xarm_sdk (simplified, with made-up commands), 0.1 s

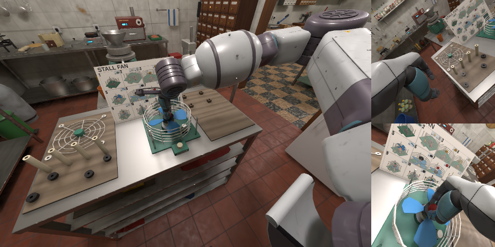R 662 -219 113, 0 1 -100, 94 -34 0, 21, tips 21 36 153, 29 77 154, 5 79 154. L 619 438 283, 1 -1 -100, -93 38 -1, 18, tips 21 -31 153, 23 -84 155, 9 -54 93. Base. Head -33 45. Camera 225 -45 497, 60 -39 -70, -54 -84 0
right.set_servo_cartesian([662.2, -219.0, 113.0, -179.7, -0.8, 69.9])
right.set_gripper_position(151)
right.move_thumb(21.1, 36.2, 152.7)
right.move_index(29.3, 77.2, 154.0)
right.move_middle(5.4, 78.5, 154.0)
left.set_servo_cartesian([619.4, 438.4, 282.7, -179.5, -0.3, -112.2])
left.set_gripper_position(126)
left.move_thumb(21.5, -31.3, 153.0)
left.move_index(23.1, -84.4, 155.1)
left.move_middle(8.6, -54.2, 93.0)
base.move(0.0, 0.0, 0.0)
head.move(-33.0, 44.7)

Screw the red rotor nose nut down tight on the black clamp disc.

right.set_servo_cartesian([664.7, -219.5, 113.1, -179.7, -0.2, 46.7])
right.set_gripper_position(47)
right.move_thumb(22.0, 52.3, 148.0)
right.move_index(28.8, 68.1, 151.1)
right.move_middle(6.3, 72.2, 152.0)
left.set_servo_cartesian([619.8, 438.7, 283.5, -179.4, -0.3, -112.2])
left.set_gripper_position(128)
left.move_thumb(21.6, -30.9, 153.1)
left.move_index(23.0, -84.7, 155.2)
left.move_middle(8.6, -54.2, 93.1)
